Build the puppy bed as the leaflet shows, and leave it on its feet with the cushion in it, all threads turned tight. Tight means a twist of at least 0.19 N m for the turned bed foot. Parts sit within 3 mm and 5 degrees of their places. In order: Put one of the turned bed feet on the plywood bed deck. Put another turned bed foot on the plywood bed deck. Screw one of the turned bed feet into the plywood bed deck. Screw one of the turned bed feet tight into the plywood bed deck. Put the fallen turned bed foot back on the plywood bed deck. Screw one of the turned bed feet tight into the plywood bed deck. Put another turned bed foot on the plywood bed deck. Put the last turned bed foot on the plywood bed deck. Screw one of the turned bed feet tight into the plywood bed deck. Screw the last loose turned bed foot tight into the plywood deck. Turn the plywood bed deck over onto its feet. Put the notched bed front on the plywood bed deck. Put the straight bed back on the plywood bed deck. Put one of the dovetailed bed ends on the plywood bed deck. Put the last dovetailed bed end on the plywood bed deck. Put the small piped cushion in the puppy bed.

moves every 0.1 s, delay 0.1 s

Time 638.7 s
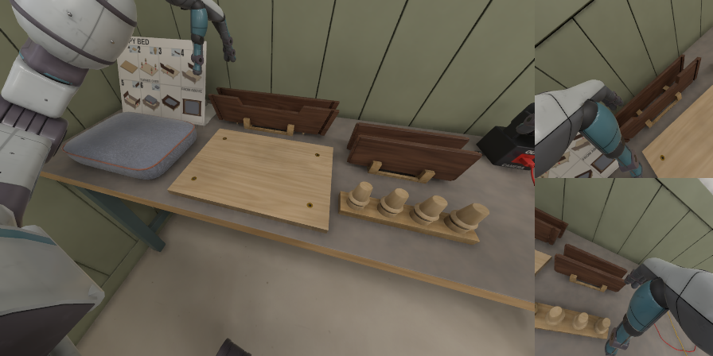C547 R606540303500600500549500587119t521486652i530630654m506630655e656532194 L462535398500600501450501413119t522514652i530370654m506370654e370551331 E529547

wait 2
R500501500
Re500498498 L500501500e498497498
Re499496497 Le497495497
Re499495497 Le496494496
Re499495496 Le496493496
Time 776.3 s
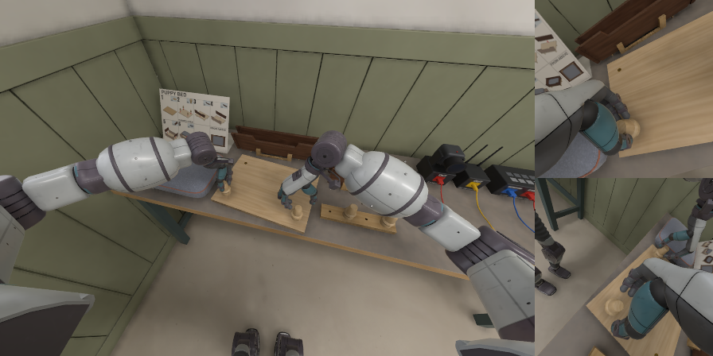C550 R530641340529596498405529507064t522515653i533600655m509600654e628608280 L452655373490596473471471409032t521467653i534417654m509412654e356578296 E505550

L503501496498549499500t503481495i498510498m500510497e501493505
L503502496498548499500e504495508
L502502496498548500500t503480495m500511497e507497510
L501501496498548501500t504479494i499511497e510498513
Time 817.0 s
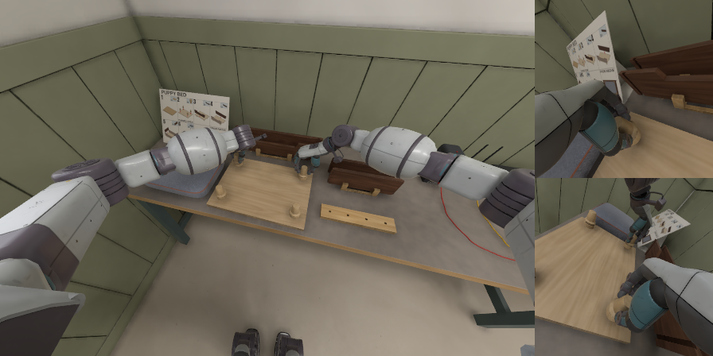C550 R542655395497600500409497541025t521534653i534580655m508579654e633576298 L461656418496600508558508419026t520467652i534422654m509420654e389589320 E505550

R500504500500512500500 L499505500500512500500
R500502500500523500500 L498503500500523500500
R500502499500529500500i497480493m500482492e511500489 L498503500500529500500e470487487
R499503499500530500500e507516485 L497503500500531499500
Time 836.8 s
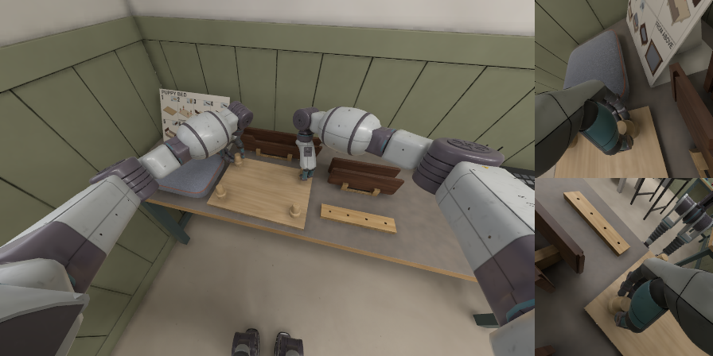C550 R542655394491595529523530407031t521533653i534584655m509586654e605572321 L461655419529595506593470520034t520469654i534418654m509413655e407596326 E505550

Rt503528490i498486495m499484495 L502502499499486501500t502493499i499502500m500505499
Rt503532488i498484495m499483494 L501501501t501488498i499504499m500508499
R500500500500504500500t502533488i498483495m499481493 L501501500500504500500
R499500500501523500500 L501501502500524500500t501489498i499504499m500507498e487492499
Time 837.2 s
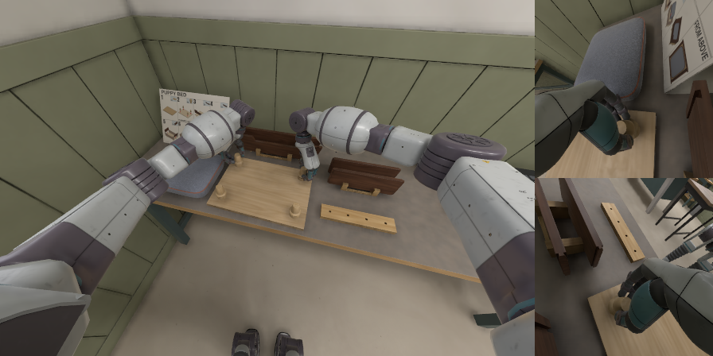C550 R542655394490596526534528410028t522535652i533583654m508585654e604570321 L461655418527596509591471530033t521469653i534418655m509413655e410596326 E505550

R497500500501546500500 L501501503500547499500t501488498m500508498
R496501500501560500500m500481493e506513493 L502502504500560499500t501487497
R496501501501563500500e511512490 L502502503500563499500t501487497i499506498m500509497e466485493
R496501502501562500500e516510488 L503502503500563498500t501486496
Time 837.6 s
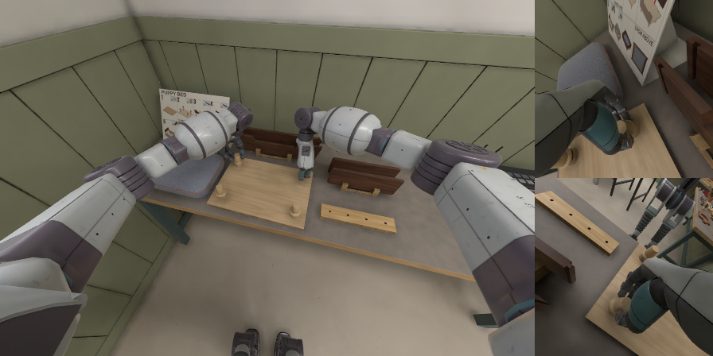C550 R542655394511596526464528411028t521535652i533581653m508584654e606575319 L461655419525596488588472461032t522468653i534418655m509413655e399591325 E505550

R497501503502561500500e520510485 L503502502499562498500t500485496i499507498m500510497
R498501503502559500500 L504502501499559498500t500484496
R499501503502556500500 L504502500499557498500t500483496i499508498m500511497e479485495
R500501503501553499500 L504502499499554498500t500482496e482485497
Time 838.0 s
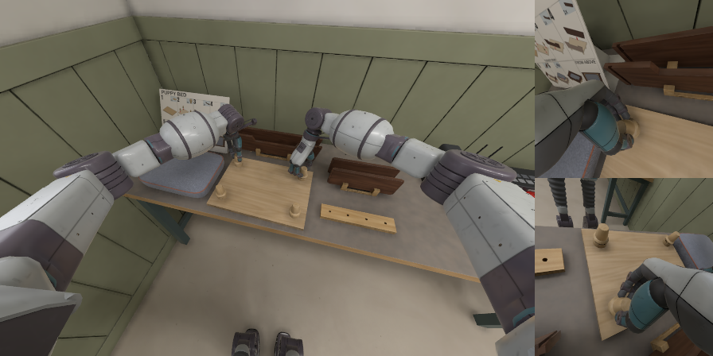C550 R542655395527596509410528468028t521534652i534581653m509584654e613579313 L461655419507596472529471409032t522468653i534417654m509413655e389585322 E505550

R500501503501551499500e520500486 L503502498499551498500t501481495e488489498
R501501503501549499500t503534487i498486496 L503502498498549498500
R501501503501547499500 L502502497498548498500t501479494i499510497m499513496
R501501502501547499500e513506487 L502502497498547498500
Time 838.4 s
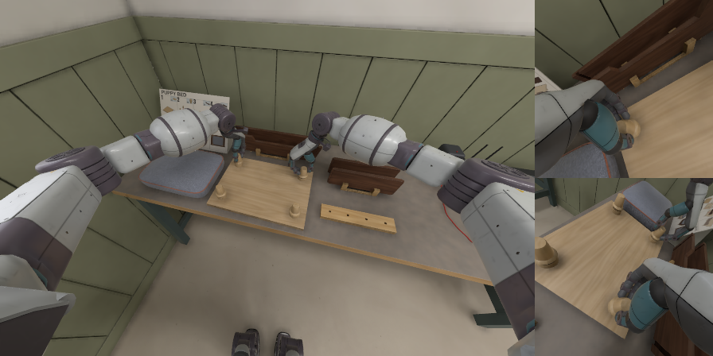C550 R542655395526596489410528534028t521534652i534581654m509584654e620580308 L462655419487596475463472412032t522468653i534417654m509413655e386581322 E505550

R502501502500547498500 L501502497497547499500t501477494
R502501502500546498500 L501502496497547500500
R502501502500546498500 L500502496497547500500t501476493i498511497m500514495
R503501501500547499500 L500502496497548500500e518498512
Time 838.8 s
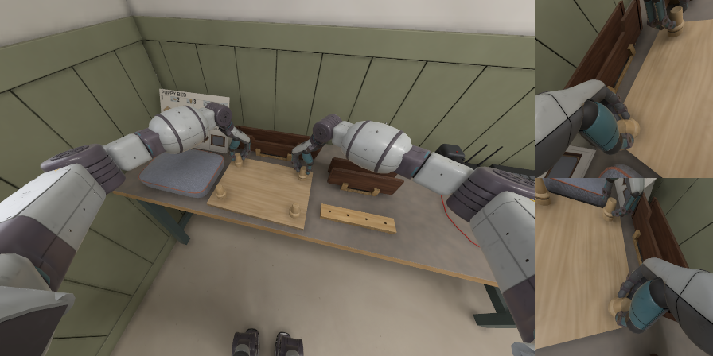C550 R542655395512596474457528586027t520534652i534581654m509584654e624582304 L462655419474596490412472461032t522467653i534417654m508413655e390581324 E505550

R503501501499549499500 L499502496497549501500t502474492i498512497m500516495e522496514
R503501500499550499500 L499502496498550501500e525496515
R503501500498552499500 L498502497498552501500t502472491i498513496e528496514
R503501499498554499500 L497502497498554502500
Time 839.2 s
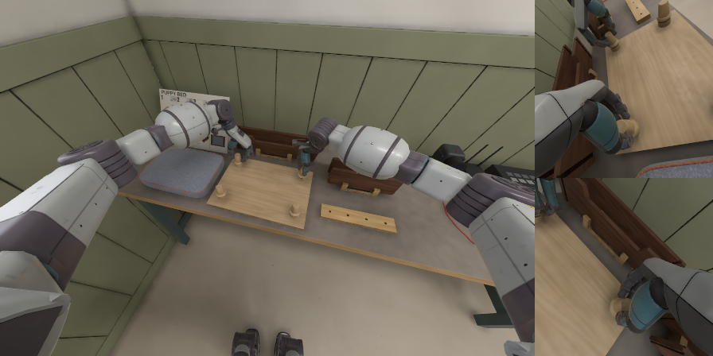C550 R542655395491596473525528593027t520535652i534581654m509584654e623586303 L462655419474596510408472528031t522467653i534417654m508413655e398580329 E505550

R502501499498556499500e481513509 L497502497499557502500t502471490i498514496m500517494
R502501498498558499500t505534487m499480492 L496502497499559502500e527486516
R502501497498561499500 L496502498499561503500t502469490i498515496m500518494e524484515
R501501497498562500500t505532489i498487497m500481493 L496502499500562503500t503470490i498514496m500517494e521486512
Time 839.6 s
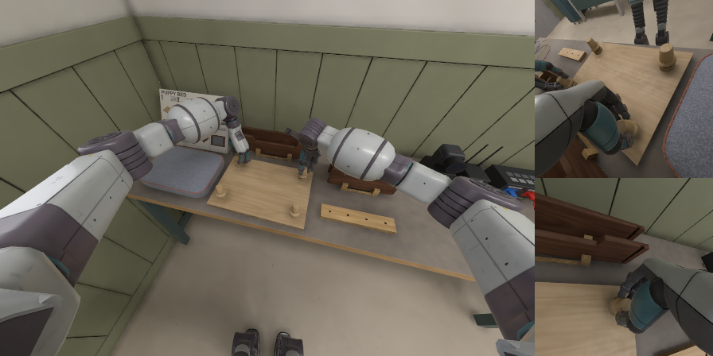C550 R543655395475596486580528553027t520535652i534581654m508584654e615592305 L462655418487596525451472582031t522467653i534417654m509413655e407576334 E505550

R500501496498563500500t502516496i499494499m500491497 L496502500500562502500t501485496i499507498m500509497e514490508
R499501497498563500500t499500500i500501500m501500500 L496502501501562502500t499500500i499500500m499500500e507489506
R498501497498547500500t500499500m500501500 L497502501501547502500t500501500i500499500m500499500
R498501498498523501500i500501500 L498502501501524501500t499501500
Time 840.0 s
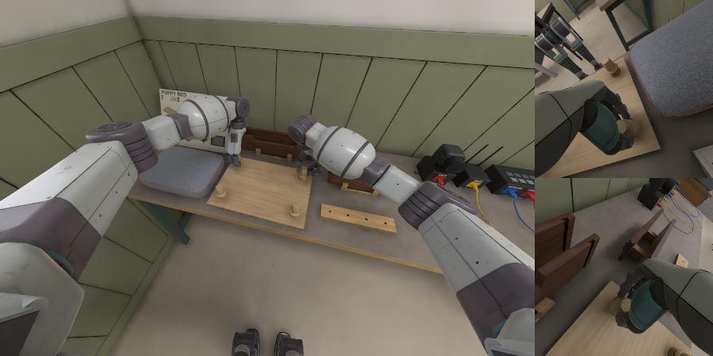C550 R543655395472596508593529477030t519533653i534582654m509585654e603601308 L461655418509596528526471592034t522469653i533417654m508412655e410572337 E505550

Rt501499500m500501500 Li500499500m500498500
Ri500501500m500502500 Lt500501500i500498500m500498500
R499501500499500500500t501494500i500505500m500506500 Lt500506500i500494500m500495500
Rt501493500i499508500m500506500 Li500493500m501497500
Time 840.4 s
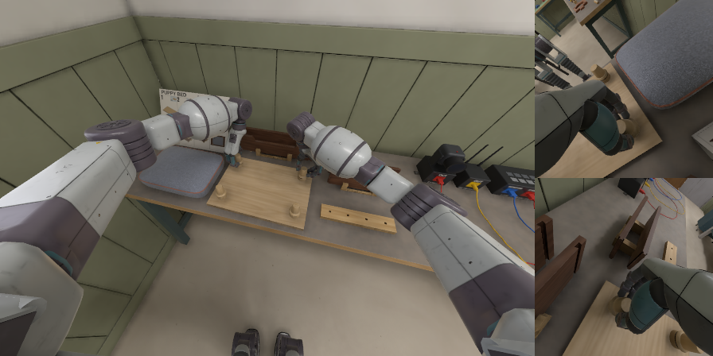C550 R542655395472596509591529472035t520531653i534585654m509588654e601601308 L461656418510596527532471590039t522471653i534414654m508409655e410572337 E505550

Ri499508500m500503500 Lt499504500m501499500
R501500501500487500500t501498500i500503500 L501500500500487501500i500499500m500502499
R501500502500465500500m500499500 L502500500500465501500
R501500503500449500500e529479496 L503501499500449500500e500509497
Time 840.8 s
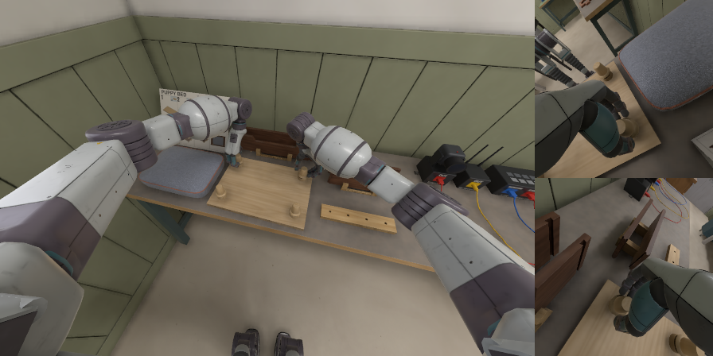C550 R542655395471596502595529492045t521526653i534591654m509591654e604599308 L461655418503596529512471595045t521475653i534409654m509409654e411573336 E505550

R500500502500443500500i500499500 L503501499500443500500
R499500502500441501500 L503500500500441500500
R498501501500441501500e529481491 L502501501500441500500e483508491
R498500502500442501500 L502502502501442500500
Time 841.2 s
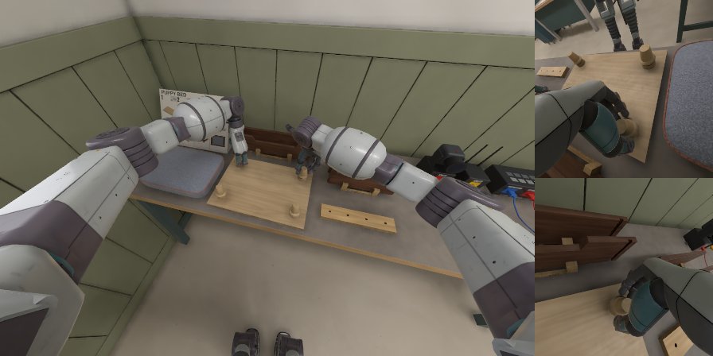C550 R542656395481596478564529571044t521526653i534591654m509591654e616591305 L462656418478596520432470567045t521475653i534410654m509409654e407577334 E505550

R498499502500443501500 L502499503501443500500
R498500501500445501500e519485493 L501501502501444499500e472505487
R497501500500447502500e516480498 L500501503501447499500
R498499500500449502500 L500500503501449499500
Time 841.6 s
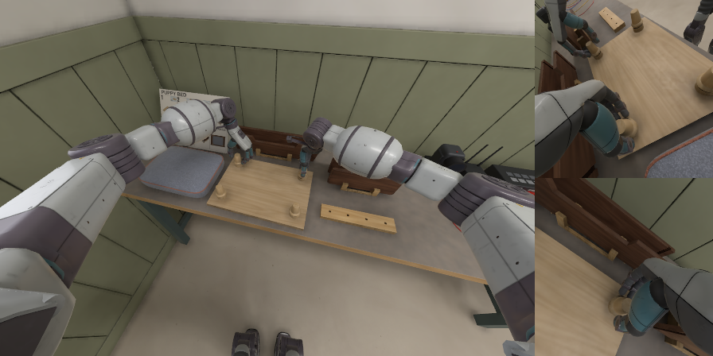C550 R542655395500595470505530595044t521526653i534591654m509591654e623583304 L462656418470595502405470508045t521475653i534410654m509409654e397578330 E505550

R498500499500451502500 L499500503501451500500m501501500
R498501499500453501500e503492502 L499501502501452500500
R498501499500454501500 L499501502502453500500m500501500e481508486
R498499499499453501500 L498501501502453500500e486517485
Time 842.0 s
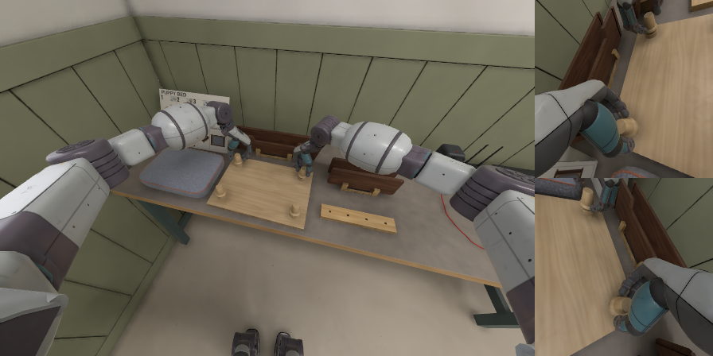C550 R542655395518596477444530577044t521526653i534591654m509591654e624579305 L462655419475595482422470446045t521475653i534410654m509409654e389580325 E505550

R498500498499453501500 L498501501501453500500
R498501498499453501500 L497500501501453500500
R499501498499454501500 L497500501501454501500
R499499498499453501500 L498500501501453501500
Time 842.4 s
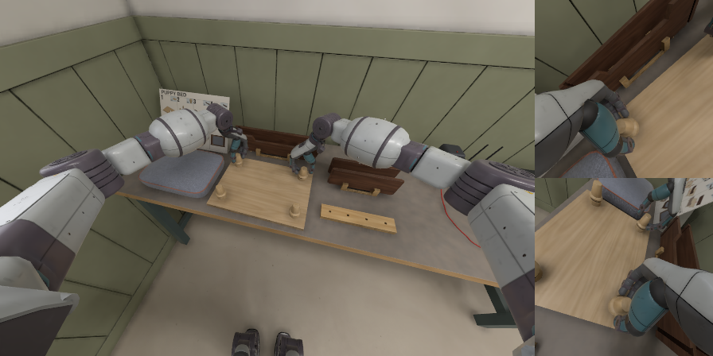C550 R542655395528596493408529526044t521526653i534591654m509591654e620579308 L461656419492595471472470409045t521475653i534410654m509409655e387584321 E505550

R499499497499451500500e482497514 L498500500501451501500
R499500497499448500500 L498501499501448501500
R500500498499445500500 L497500499501445502500e514507504
R501501498499443500500 L498500499500443502500
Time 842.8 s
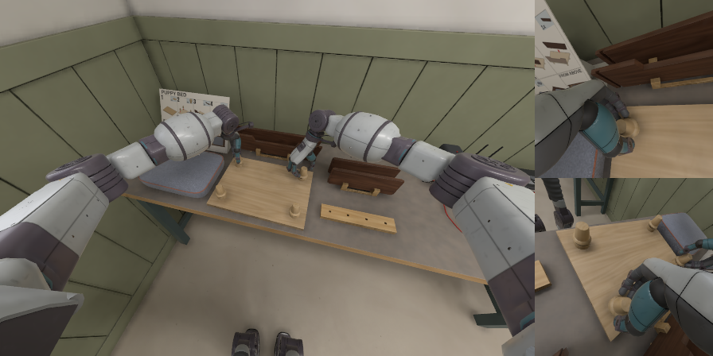C550 R542655395524596516419529449044t521526653i534591654m509591654e613578314 L461656419516595475549470418045t521475653i534410654m509409654e390588321 E505550

R502500498499442499500e479491516 L498500498500442502500
R502501497499442499500t500501500i500498500m500498500 L499502496500441502500t500497500i500502500m500503500
R502500499499442499500t500505500i500495500m500494500e484488514 L499501496500441502500t500493500i500506500m500506500e530513509
R502499500499442499500t500508500i500492500m500491500 L500499497500442502500t500490500i500509500m500509500e533511509
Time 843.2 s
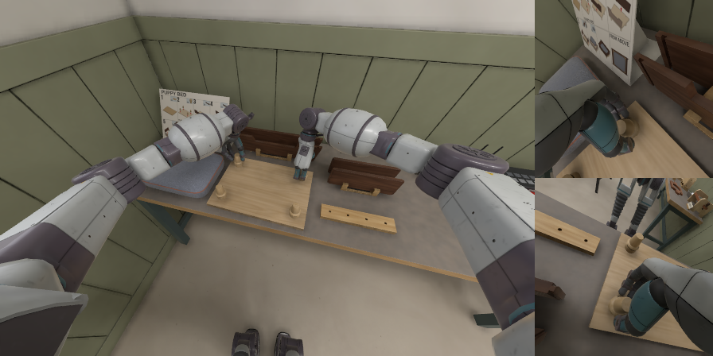C550 R542656394507596528473529408041t521527653i534588654m509589654e606575319 L461656418529595492591470472040t521472653i534412654m509412655e400593323 E505550

R503499500500441499500t500510500i500490500m501500500 L501500496499442501500t500499500i499500500m500501500
R503500500500450499500t501502500i499500500m500497499 L502502496499450501500t501496498i500499499m500502498
R503500501500472499500 L502502498499472502500t501494498i500499499m500503498
Rt501505499i499497499m500493499 Lt501490498i500505499m500507498
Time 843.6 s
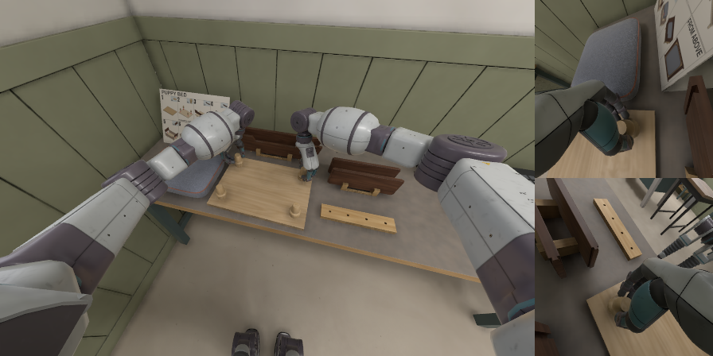C550 R542655394488595527535530411033t522532653i533586655m509586654e604571321 L461656418528595510590470533035t521469653i533415654m509412654e410598326 E505550

R500501500500500499500t500507499i500495499 Lt501490499
R499500500500511499500t500507499 L500501501500511499500e493495501
R498500500500533499500t500508498i500496499m500494498e499506499 L500501502500533499500t502489498i500504500m500508498
R497501501500553500500t501509498i499495499m500493498 L500501504500553499500m500509498
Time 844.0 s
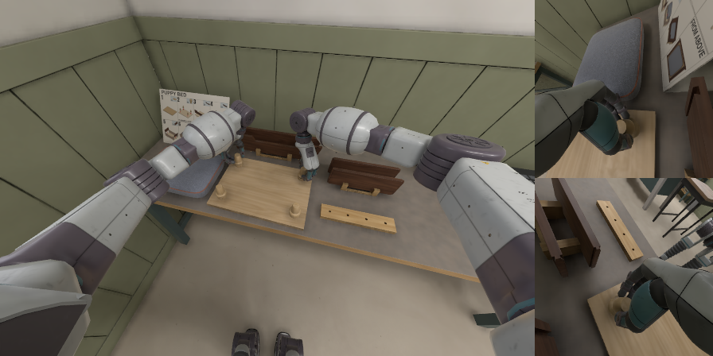C550 R542655394495596529518529406030t521533653i534583654m509585655e604572321 L461656419529596505594471516033t521468653i534416654m509412655e408596326 E505550

R496501501500562500500t501510498m499492498e507512492 L501501504500562499500t501488497i499505499
R497501502500563500500t501511498e512510490 L502501504500563499500t501486497m500510498
R497501503501561500500t502512497i499495499m499492497 L503501503500562499500
R498501503501560501500t502514497i499494499m500491497 L503502502499560498500t500485496i499506499m500510497e472486492
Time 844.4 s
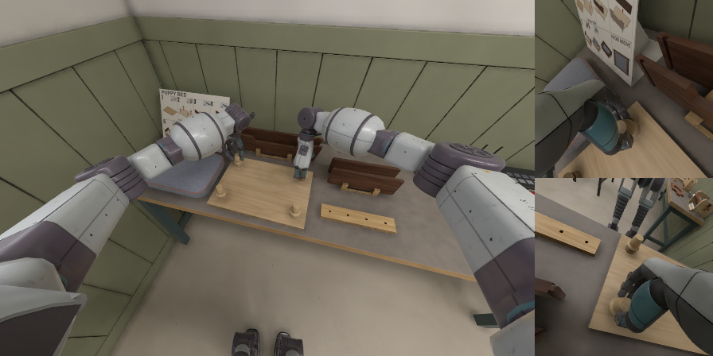C550 R542655394520596522439529426029t522533653i533583654m509584655e608576318 L461655419521596481573472438032t522468653i533417654m509413655e395590323 E505550

R499501503501558501500t501515496 L504502501499558498500t500484496e475483494
R500500503501555500500t501516496 L504502500499556498500t501483495i499507498m499511496e479483496
R500501503501552500500t502517496i499493499m500490497 L504502499499553497500e484488497
R501501503501550500500 L503502499499550497500t501481495i499508498m500512496e490493498
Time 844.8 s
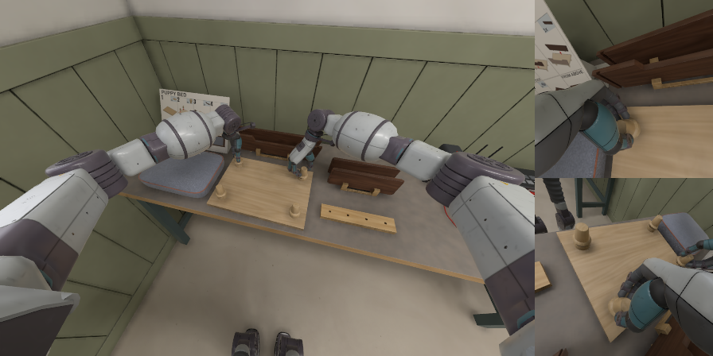C550 R542655395530596501405530492029t521533653i533582654m509584655e616579312 L461655419500596471506471404032t523467653i533416654m509413655e387583322 E505550

R502501503501549500500t502519495i499493498m500489496 L503502498498548498500
R502501502501547500500 L503502497498547499500t501479494i499509498m500513496
R502501502501546499500t503521494i499492498 L502502497498546499500
R502501501501546499500 L502502497497546499500t501478494i499510498
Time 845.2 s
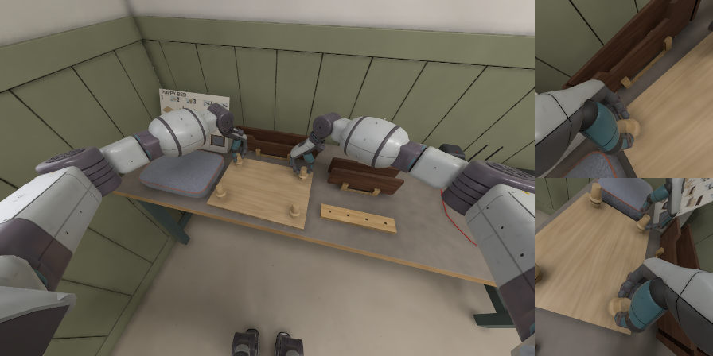C550 R542655395523596483421529553029t521533653i533582654m509584655e622579306 L462655419482596478445472421032t523467653i533416654m509413655e386582322 E505550

R502501501501547499500t503523494m499488496 L501502496497547499500t501477493i499511497m500514495
R503501500501547499500 L501502496497547500500e517497511
R503501500500548498500t504524493i499491497m499487495 L500502496497548500500t501475493i499512497m500515495e520496513
R503501500500549499500t504525492i499490497m500486495 L500502496497549501500t502474492m499516495
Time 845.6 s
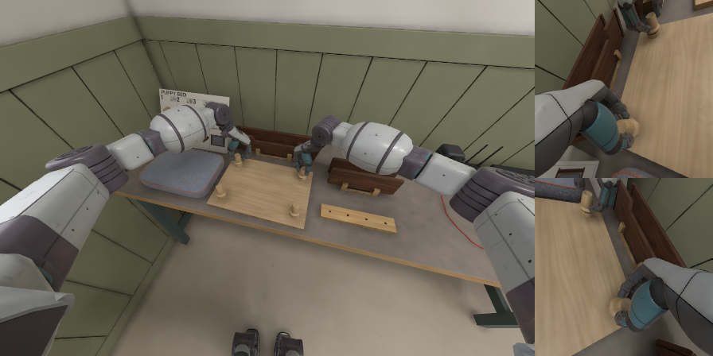C550 R542655395508596472472529591028t522534653i534582654m508584655e625581303 L462655419473596494408472473032t523467653i533416654m509413655e392581325 E505550

R502501499499550499500 L499502495497551501500
R502501499499552499500t504527491i498489497m500485494 L498502495498553502500t502473491i499513496m499517494
R502501499499554498500 L498502496498555502500t502472491e529493515
R501501498499557498500t504528491m499484494 L497502496498557502500t502471491m500517494e528487517
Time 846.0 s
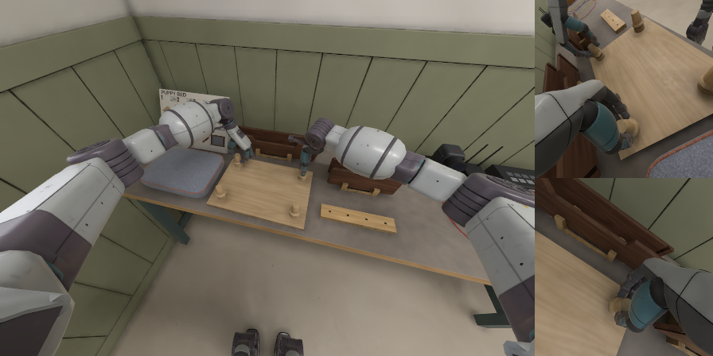C550 R542655395486596474541529587028t522534653i534581654m509584655e621587303 L462655418476596514414472543032t522467653i533417654m508413655e401580330 E505550

R501501498499559499500t504529491i498488497 L496502497499559502500t502470490i498514496e526484516
R501501497499561499500t504530490 L496502498499561502500t503469489m500518493e523486513
R500501497499562499500t503523493i499490497m500487495 L495502499500562502500t502476493i498511498m500514496e519489510
R499501497498563500500t501508498i500497499m500496499 L495502500500562502500t501492498i500504499m500505498e512490507
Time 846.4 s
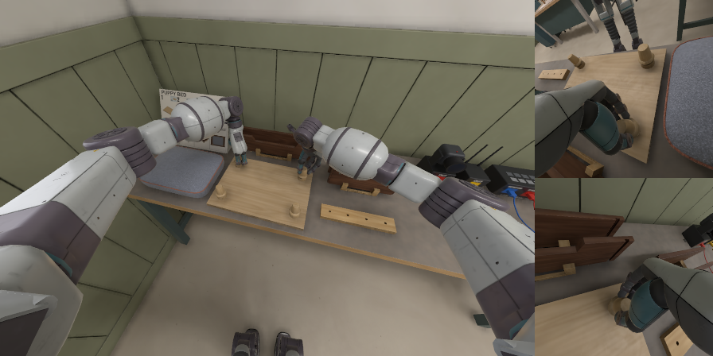C550 R543655395472596494592529526028t521534653i533581654m508584655e611595307 L462656418495596528476472593031t522467653i534417654m508413655e409575336 E505550

R498501497498559500500t500499500i500501500m500501500 L496502501501558502500t500501500i501500500m500499500e505490505
R498501498498538500500 L497502501501538502500i500499500
R498501499499515499500i500501500m500501500 Lt500501500i500499500m500499500
R499501500t501499500m500501500 L500501500500503501500i500499500m500499500
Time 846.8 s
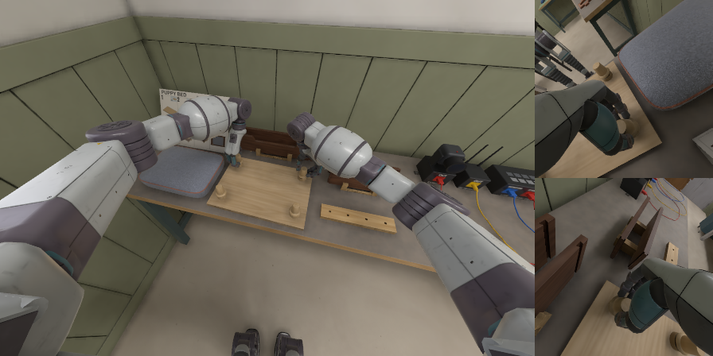C550 R543656395472596509592529472032t521532653i534584654m508586655e602601308 L461656418509596528529471591035t522469653i534416654m508411655e410572337 E505550

Rt501497500i500503500m500503500 Lt500503500i500496500m500497500
Rt501492500i499507500m500507500 Lt499507500i500493500m501495500
Rt500494500i499508500m500505500 Lt499506500m501498500
Ri500505500m501504500 Lt499503500i500497500
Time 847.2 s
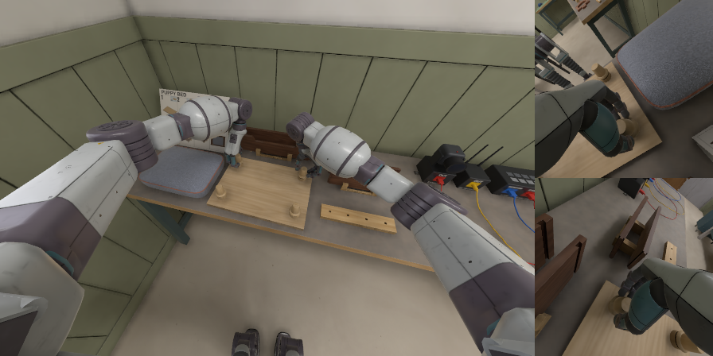C550 R542656395472596508592529472044t522526653i533590654m508591655e601601308 L461656418509596527530471591045t522474653i534409654m508408655e411572337 E505550

Ri500501500m501501500 Li499500500m500502499
R501500499i500499500m500499500
Rm500499500
hold
R500501500
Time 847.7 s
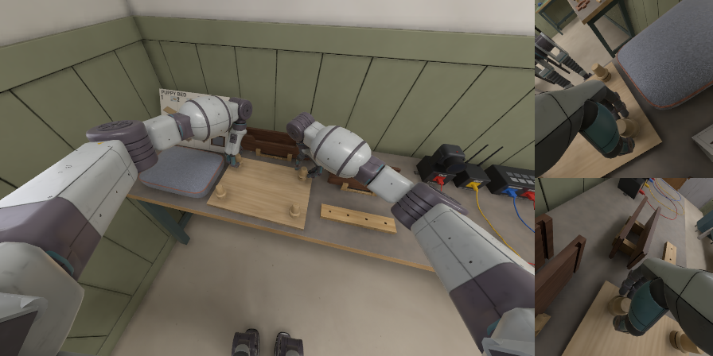C550 R543655394472596508592529472045t522525653i533591654m509591655e602601308 L461656418509596527530471591045t521475653i533409654m509410654e411572337 E505550

hold
R500501501500488500500t500496500i500504500m500504500 L501501500500487500500t500504500i500496500m501496500
R500500502500466501500t500493500i500507500m500507500e520485498 L502501499500466500500t500508500i500492500m501492500
R501500503500449501500t500491500i500509500m500509500 L503500499500449501500t500509500i500491500m500491500
R501500503500442500500 L504500500500443501500e494508495
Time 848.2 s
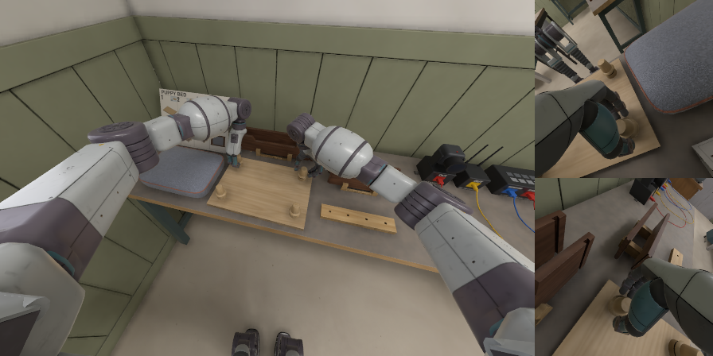C550 R543656395471596500596529501055t521521653i533596654m509596655e608596307 L462656418500596529501471596056t521480653i533404654m509404654e411575336 E505550

R499502502500441500500 L504502501501442500500e488508494
R498505502500441501500 L502507501501442500500e483510491
R497508502500442501500 L501509502501442499500e480512488
R497510501500442501500 L501510503501443499500e477512487
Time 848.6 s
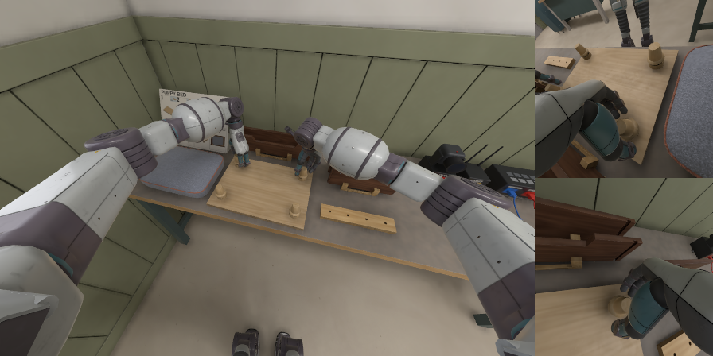C550 R542657395481596478564529571064t521516653i533600654m509601655e618589305 L462657418477595520431470566064t521484653i533400654m509400654e406578333 E505550

R498509501500443501500 L501509503501444499500e474510486
R498509500500446502500e515484497 L501509502501447499500e474508486
R498507500500449502500e511484500 L500508502501450500500e475506486
R498503500500451502500e506488501 L499504503501452500500e477503487
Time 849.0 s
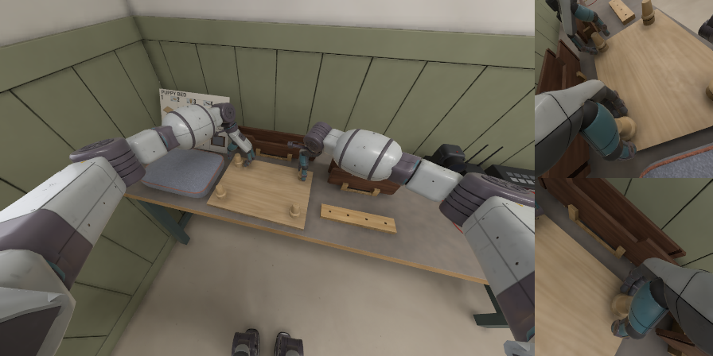C550 R542661395503595470495530595064t521516653i533600654m509601655e623582304 L462661418470595498405470498064t521484653i533400654m509400654e396581328 E505550

R498503499500453502500 L499503502501453500500e479505487
R498500499500454501500 L498501502502454500500e484516483
R498500499500454501500 L499501501502455500500e492531480
R498500499500453501500 L498500502502454500500e500541478
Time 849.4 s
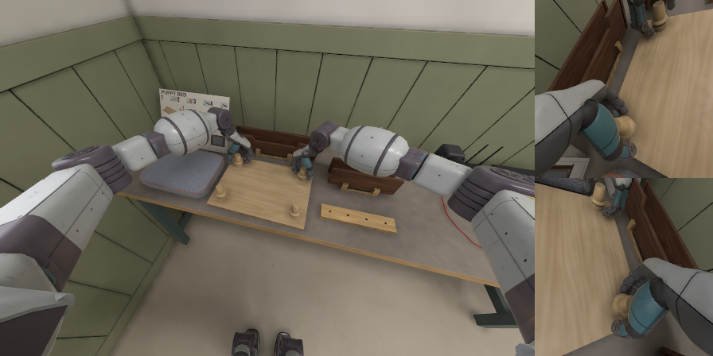C550 R542662395521595478436530571064t521516653i533600654m509601655e622580306 L462662419477595480427470439064t521484653i533400654m509400654e391588322 E505550

R499501498499453501500 L498501501501454501500e508546479
R499500498499454501500 L498501501501454501500e516548480
R500500498499452500500 L497501501501452502500e519539484
R500500497499449500500 L496501500501450502500
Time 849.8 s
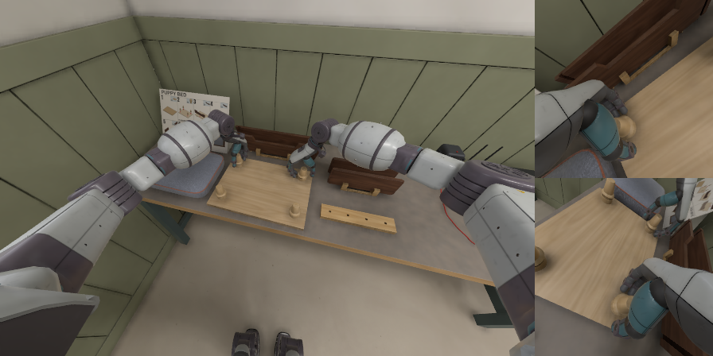C550 R542661394529596496406529516064t521516653i533600654m509601655e618579310 L462662418495595471479470407064t521484653i533400654m509400654e396605314 E505550

R500500497499447500500 L497500499501447502500
R500500498499444500500 L497501499500445502500
R501500498499442499500t500505500i500497500m500496500e476494517 L498501498500443502500t500495500i500504500m500503500
R502500498499442499500t500509500i500493500m500493500 L498500498500443502500t500491500i500507500m500507500
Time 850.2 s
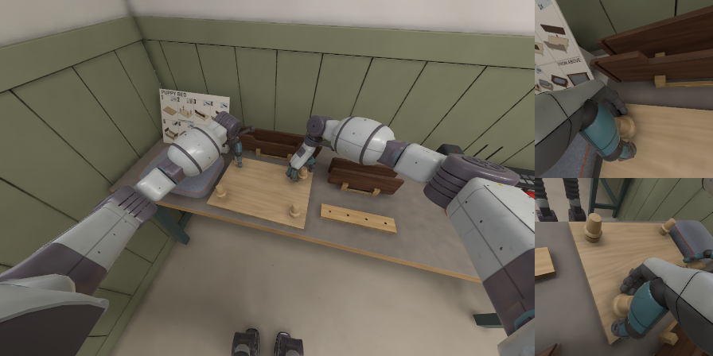C550 R542661395523596518421529446064t521516653i533600654m509600655e610579316 L461662419517595475550470419064t521484653i533400654m509400654e404612313 E505550

R502500498499442499500t500512500i500490500m500490500 L499500497500443503500t500489500i500510500m500510500
R502501498499442499500t500511500i500489500m500489500e485489513 L500501497499442503500t500489500i500510500m500510500e539509508
R502499500500447499500t500510500i500489500m500489500 L501500497499447502500t500490500i500510500m500510500
R503499500500455498500t500498500i501500500m500499500 L501499497499455502500t501497500i500501500m500501500
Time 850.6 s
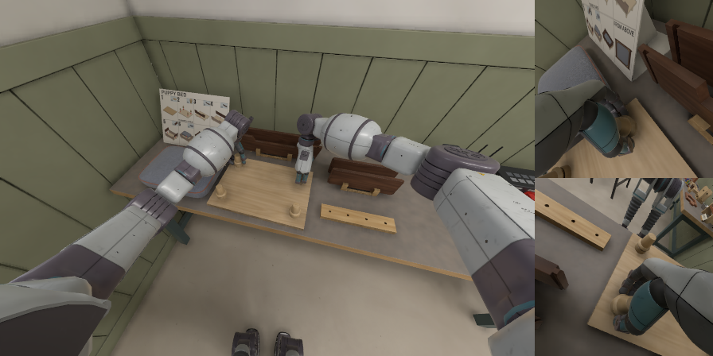C550 R542661394503596529486529405041t522528653i533590655m509589655e604575320 L461662418530595494593470481043t521473653i534410654m509410654e418616315 E505550

R503500501500461498500t500511497i499495498m500494497 L501500497499462502500t503483496i499507498m500507497e528500507
R502500501499469499500t502525493i498488497m499487495 L502500498500470502500t504468490i498514496m500513494e510489511
R501500501499483499500t503536488i498482495m499482493 L501500499500483501500t504465488i498517495m499515494
R500500500500495499500t503534489i498483496 L499500500499495501500t504464488i498521495m499519494
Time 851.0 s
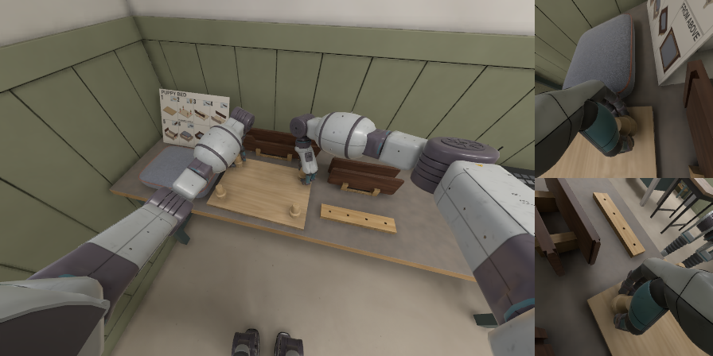C550 R542661394489596527534529411038t522530653i533588654m508589655e603572321 L461662418528596509591471528040t521471653i534410654m509411654e424615318 E505550

Rt503535489i498481496m500480493 L499499500499501500500
R500500500500509500500 L500499501500510500500
R499500500500528500500t503535488i498481495 L500500502500528499500t504463488e477496498
R497501500500545499500t505535488e502509497 L499500503500545499500
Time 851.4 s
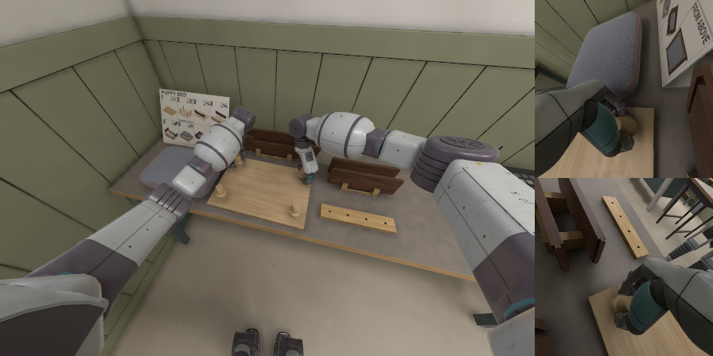C550 R542661394491596528527529408037t520530653i534587655m509589655e603574321 L461662418528596506593471521039t522471653i534411654m508412654e421614318 E505550

R496501500500552499500 L500500503500552499500
R497501501500553500500 L501500503500553499500
R498501502500553501500e511508490 L502500503499553499500e466488494
R498501502500553501500 L502500503499554498500
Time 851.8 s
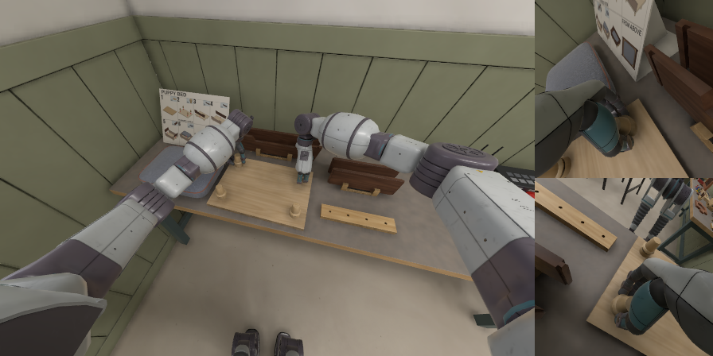C550 R542661394513596527460530413037t521531653i534587654m509589655e606577318 L461662418524596486585472455039t521471653i534412654m508412654e407609316 E505550

R498501503500553500500 L503500502500553498500
R499501503500553500500e519506486 L503500501500553498500
R500501503501553501500 L504500501499553498500
R501501503501552501500 L504501500499553498500e483486501
